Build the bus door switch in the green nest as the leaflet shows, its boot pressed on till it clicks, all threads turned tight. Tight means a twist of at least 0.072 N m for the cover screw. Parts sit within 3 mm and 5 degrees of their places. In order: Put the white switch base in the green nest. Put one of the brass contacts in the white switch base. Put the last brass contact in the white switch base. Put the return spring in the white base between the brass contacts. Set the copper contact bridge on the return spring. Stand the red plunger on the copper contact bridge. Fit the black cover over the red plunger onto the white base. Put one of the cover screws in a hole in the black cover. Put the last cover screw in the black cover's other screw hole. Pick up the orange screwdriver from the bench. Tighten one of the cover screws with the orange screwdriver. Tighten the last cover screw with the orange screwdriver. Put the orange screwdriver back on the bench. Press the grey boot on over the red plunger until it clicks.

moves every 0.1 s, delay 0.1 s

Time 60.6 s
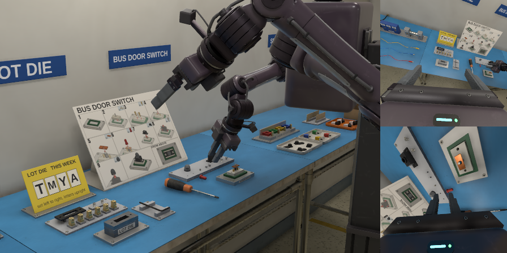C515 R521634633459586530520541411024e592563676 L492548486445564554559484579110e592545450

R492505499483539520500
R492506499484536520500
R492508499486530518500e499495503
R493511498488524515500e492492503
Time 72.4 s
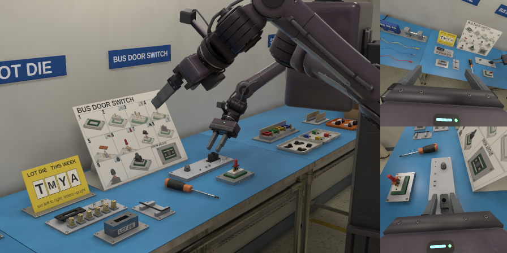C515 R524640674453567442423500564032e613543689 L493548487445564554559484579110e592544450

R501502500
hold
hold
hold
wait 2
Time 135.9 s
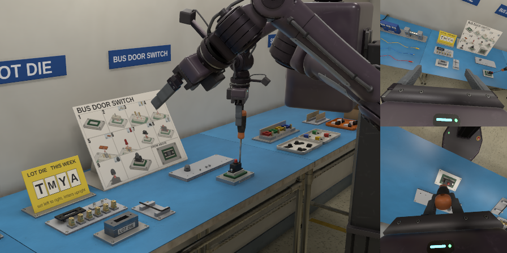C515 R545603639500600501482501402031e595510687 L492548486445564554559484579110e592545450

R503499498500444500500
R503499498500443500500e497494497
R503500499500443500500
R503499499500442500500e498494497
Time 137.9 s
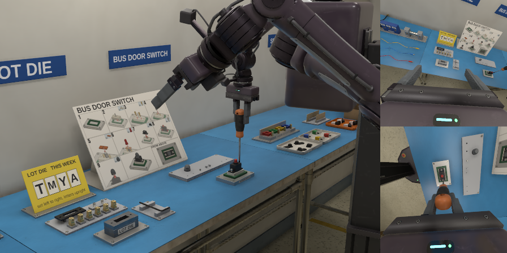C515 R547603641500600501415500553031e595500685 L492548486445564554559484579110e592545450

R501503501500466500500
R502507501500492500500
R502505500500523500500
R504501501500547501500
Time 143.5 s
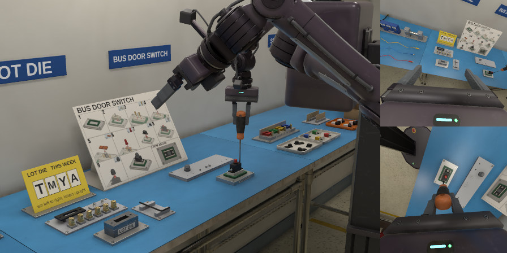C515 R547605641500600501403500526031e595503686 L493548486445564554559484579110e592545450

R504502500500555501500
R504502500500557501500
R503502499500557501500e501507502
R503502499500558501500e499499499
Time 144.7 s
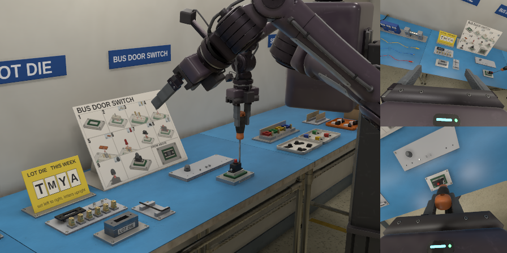C515 R547605638500600500594500535031e595509687 L493548486445564554559484579110e592545450

R499502501501557500500
R499502502500557500500
R501502502500558501500e500503500
R501502501501558501500e496494498
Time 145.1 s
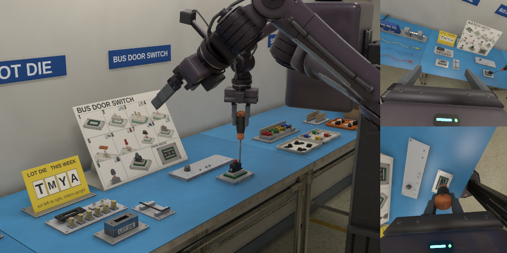C515 R546605638500600500588500453031e594511688 L492548486445564554559484579110e592545450

R500502503500558500500
R500502503500557500500e500502501
R501502503500557500500
R501502503500553500500
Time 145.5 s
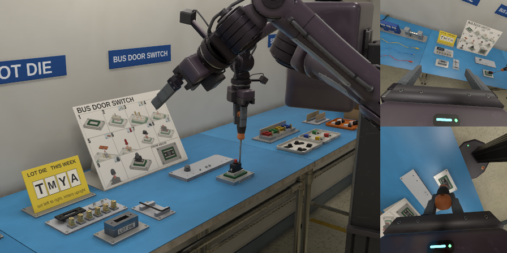C515 R545605639500600501522501402031e594511687 L493548486445564554559484579110e592545450

R501502502500534500500e500502501
R503502501500513501500
hold
R502502501500501500500
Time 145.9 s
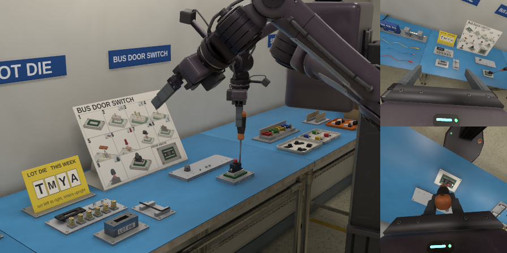C515 R545605639500600501482501402031e595512688 L493548486445564554559484579110e592545450

hold
hold
R502498501
R502495501500496500500e500489498
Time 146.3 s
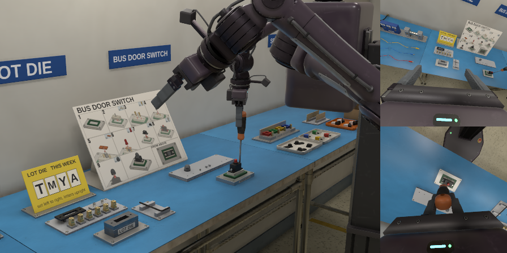C515 R545605639500600501481501402031e594512688 L492548486445564554559484579110e592545450

R502495499500476500500e498484497
R502497498500454500500e497488497
R504499498500444500500
R503499498500443500500
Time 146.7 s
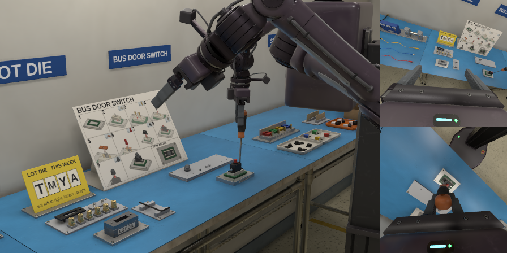C515 R545604639500600500528500404031e594507687 L493548486445564554559484579110e592544450

R504500498501443500500e497493497
R504500498501442500500e497491497
R502499499500442499500e500495500
R503499501500442499500
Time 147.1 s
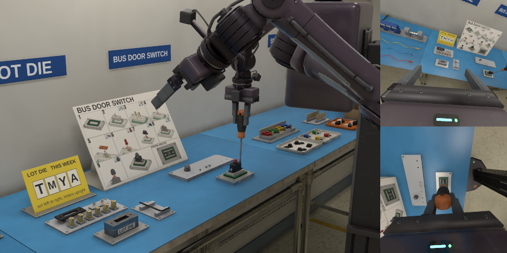C515 R546604638500600501592501460031e593504686 L493548486445564554559484579110e592545450

R504499502500443500500
R504499502500443500500
R504500502500442500500e500496498
R504500502500442500500e501493498
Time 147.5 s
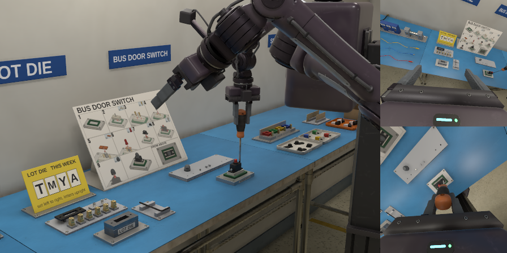C515 R547604639500600501590500544031e594503686 L493548486445564554559484579110e592545450

R502499502500442500500e501492498
R502499503500442500500
R501499503500442500500
R502500503500442500500
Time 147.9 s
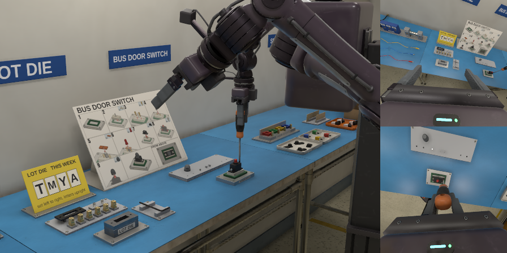C515 R548604640500600500523500597031e595501685 L493548486445564554559484579110e592545450

R501500503500443500500
R501499501501443500500e500503501
R500499501501442500500
R498499502500442499500
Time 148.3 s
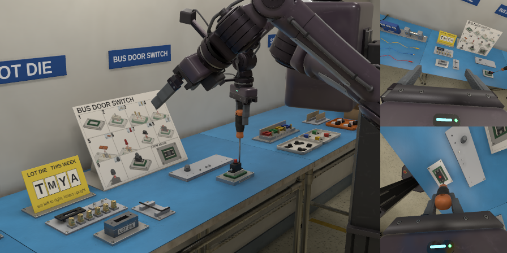C515 R548604640500600501441499580031e595501685 L493548486445564554559484579110e592545450

R498499501500442499500
R500500501500446500500
R500504500500466500500e498507502
R501506500500492500500e498512503
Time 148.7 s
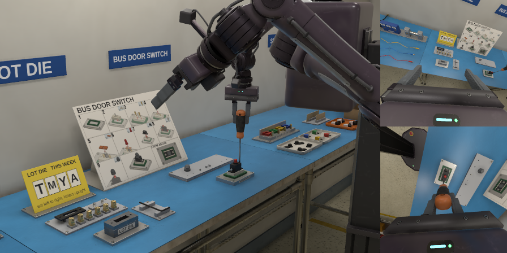C515 R547604641500600501401500513031e595501685 L492548486445564554559484579110e592544450

R503505501500523500500
R504502500500547501500
R504502500500557501500
R504502500500559501500e501507502
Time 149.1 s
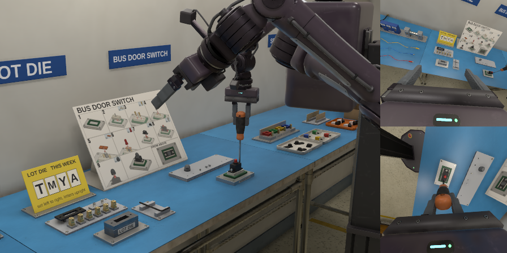C515 R547605640500600501415499552031e596506687 L493548486445564554559484579110e592545450

R503502499500559501500e500505501
R502502499500559500500e499503501
R501502499500560500500e498500500
R502502499500560501500
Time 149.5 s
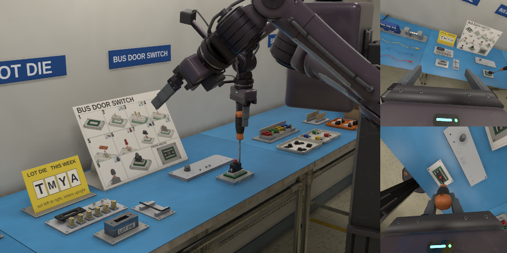C515 R548605640501600500486500599031e595506687 L493548486445564554559484579110e592545450

R502502498501559501500
R501503498501559501500e497504501
R501503500500560501500
R501502500500560501500
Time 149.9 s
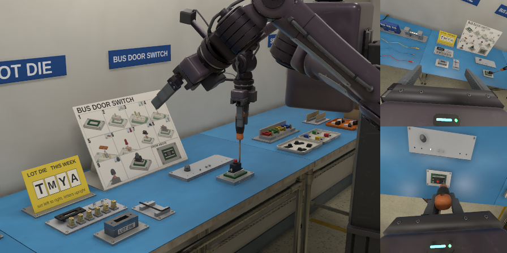C515 R548605638500600500567500574031e595509687 L493548486445564554559484579110e592545450

R499502501500559500500
R499503501500559500500e495504499
R499503500501559500500
R499503501501559500500
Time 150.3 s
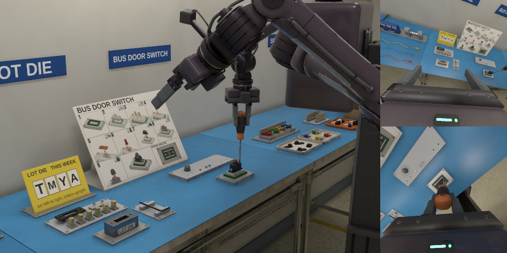C515 R547605638500600500600500495031e594511687 L493548486445564554559484579110e592544450

R499503502500560500500e497498499
R501503503500560501500e497494497
R501503502501559501500
R500503503500559500500
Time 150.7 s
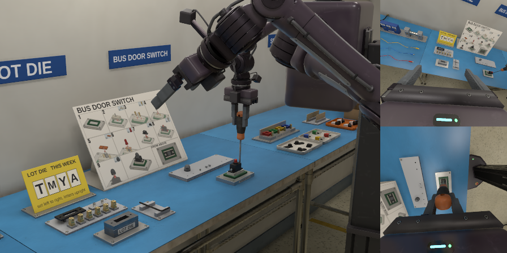C515 R546605638500600500559501419031e594510687 L493548486445564554559484579110e592544450

R500503503500559500500e501505502
R502503503500556501500
R503503502500535501500
R502503501500513500500
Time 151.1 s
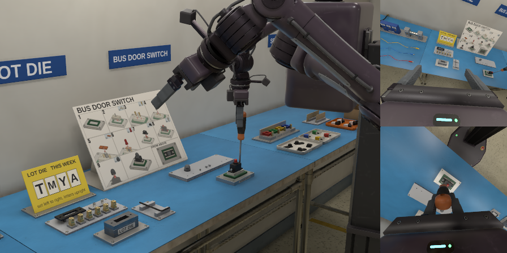C515 R545605639500600501482501402031e595512688 L493548486445564554559484579110e592545450

R502503501500503500500
hold
R502502501
R502499501e499495499
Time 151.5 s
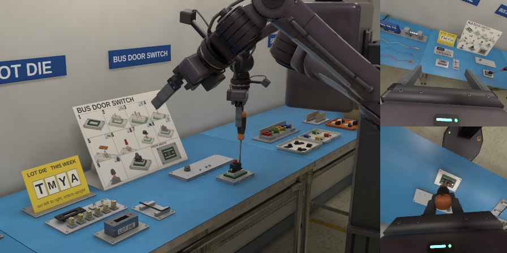C515 R545605639500600501478501403031e595513688 L493548486445564554559484579110e592545450

R502496501500496500500e499488498
R502495500500476500500e497487496
R502497498500454500500e497490497
R503498498500445500500
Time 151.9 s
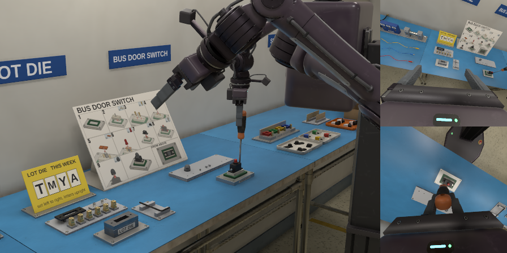C515 R545604639500600500503500400031e594508687 L492548487445564554559484579110e592544450

R503499498500443500500e498492497
R503499499500442500500
R504500498501442500500
R504500498501442500500
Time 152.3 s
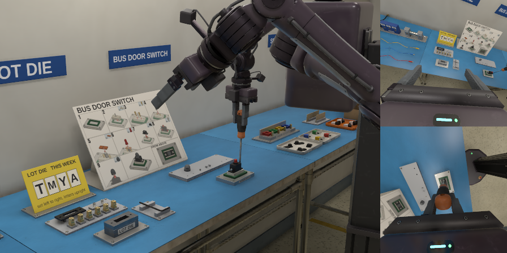C515 R546604639500600500578500438031e594505686 L493548486445564554559484579110e592545450

R503500500500443499500
R503499501500443499500
R504499502500442500500
R504499502500442500500e502494499
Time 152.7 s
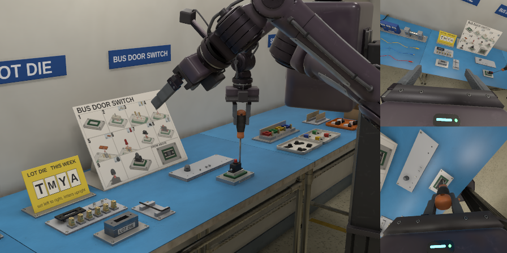C515 R547604638500600501598500520031e594505686 L492548486445564554559484579110e592545450

R504499502500443500500e501492498
R503500502500442500500e501493498
R502500503500442500500
R502499503500443500500
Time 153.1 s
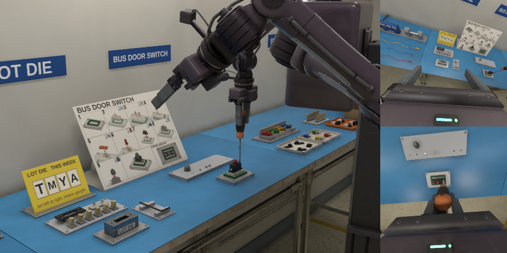C515 R548604639500600501547499588031e595502685 L493548486445564554559484579110e592545450

R501499503500443500500
R501500503500442500500
R501499501501442500500
R500499501501442500500e499504501
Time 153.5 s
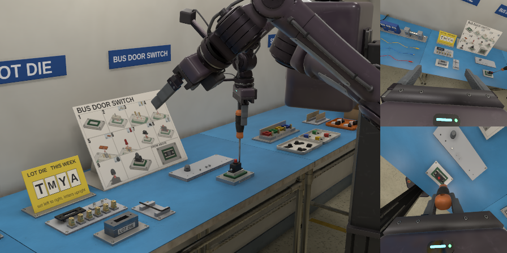C515 R548604640500600500463499593031e595500685 L493548486445564554559484579110e592545450

R498499502500442499500
R499500502500442499500
R499500502500446500500
R500503500500467500500
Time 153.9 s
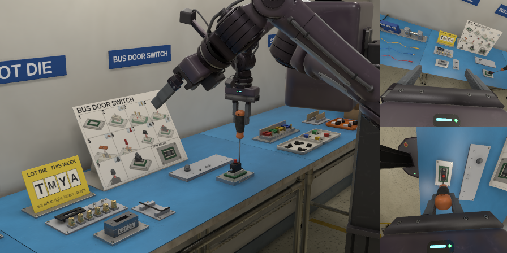C515 R547604641500600501405500532031e595501685 L492548486445564554559484579110e592544450

R501506500500492500500e497508501
R503505500500522500500e501514504
R504503500500546501500e503512504
R504503500500557501500e502509503
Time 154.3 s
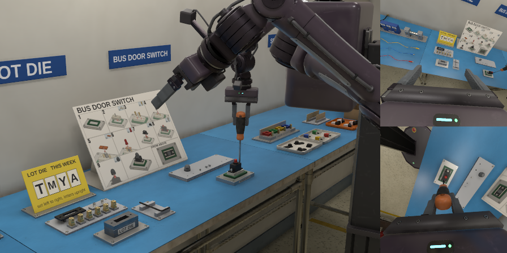C515 R547605640500600501407500536031e595505686 L493548486445564554559484579110e592545450

R504503499500560501500e500509502
R503503499500559501500e502508503
R503503499500559501500e500505501
R502503499500560501500e497502499
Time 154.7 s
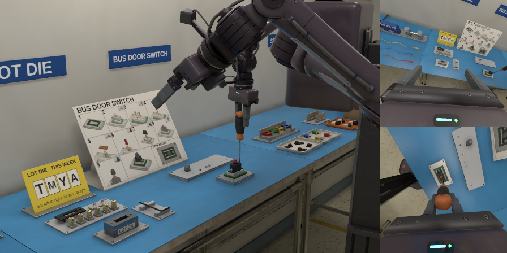C515 R548605640500600501468499595031e596507687 L493548486445564554559484579110e592545450

R502503499500559501500
R502503499500559501500
R501503499500560501500e498504500
R499503500500560500500
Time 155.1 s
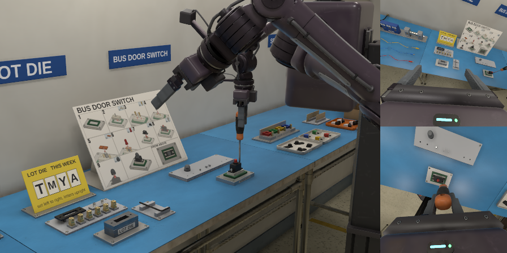C515 R548605639500600500553500585031e595509687 L493548486445564554559484579110e592544450

R499503500500559500500
R500503499501559501500
R500503500501559501500e497505500
R500503502500560501500
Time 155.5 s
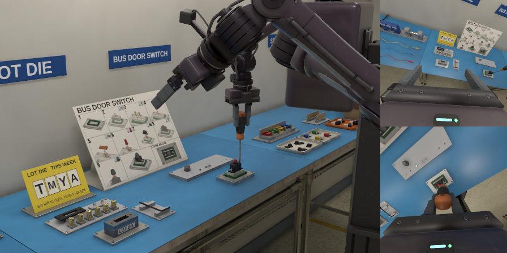C515 R547605638500600501599500513031e594511687 L492548486445564554559484579110e592545450

R500503502500560501500
R499503502500559500500e494496497
R499503503500559500500
R500503503500560500500e498501499
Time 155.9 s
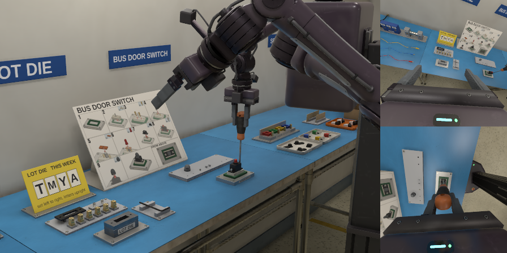C515 R546605638500600500573500432031e594511687 L493548486445564554559484579110e592544450

R502503502501560501500
R502503503500559501500
R501503503500555500500e501505502
R501503502500535500500
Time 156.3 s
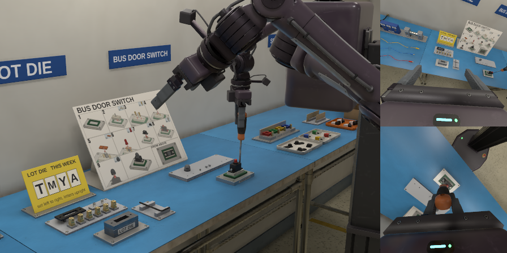C515 R545605639500600501494501400031e594513688 L493548486445564554559484579110e592544450

R502503501500513500500
R502503501
hold
hold
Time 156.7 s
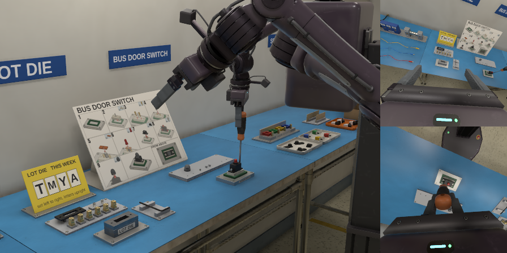C515 R545605639500600501474501403031e594513688 L493548486445564554559484579110e592544450

R502499501
R502496501500497500500e500491499
R502496500500476500500e498485497
R503497499500454500500e497488496
R503498497500445500500
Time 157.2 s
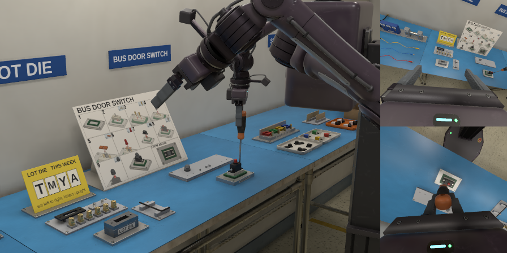C515 R545604639500600501499501400031e594509687 L492548487445564554559484579110e592544450

R503499498500443500500e498492497
R503500499500442500500
R503499499500442500500
R504499499500443500500
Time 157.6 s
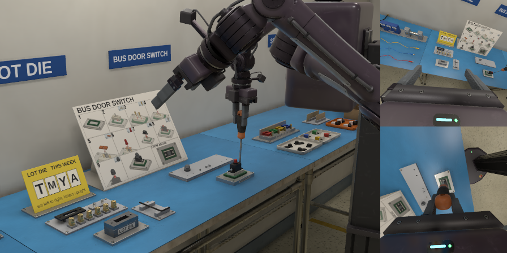C515 R546604639500600500576500435031e594506686 L493548486445564554559484579110e592545450

R505500499501443500500
R504500500501442500500
R502499501500442499500
R503499502500442499500e501493499
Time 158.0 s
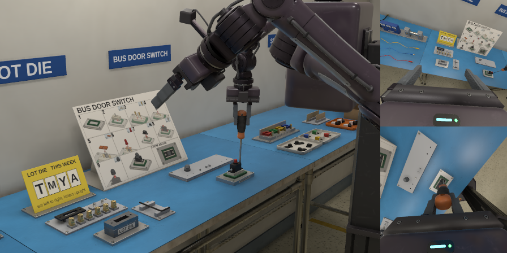C515 R547604638500600501599500516031e594505686 L493548486445564554559484579110e592545450

R504500502500442500500
R503500502500443500500
R502499503500443500500e501493498
R502499504500442500500
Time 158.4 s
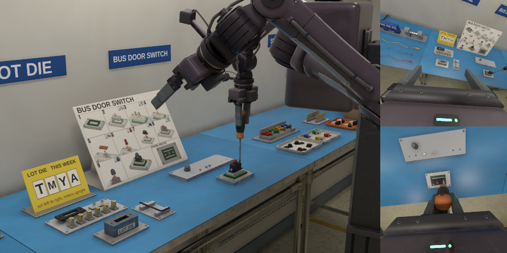C515 R548604639500600501551499586031e595502686 L493548486445564554559484579110e592545450

R502499503500442500500
R501499502500442500500
R500499503500442500500
R500500503500443500500e500503500
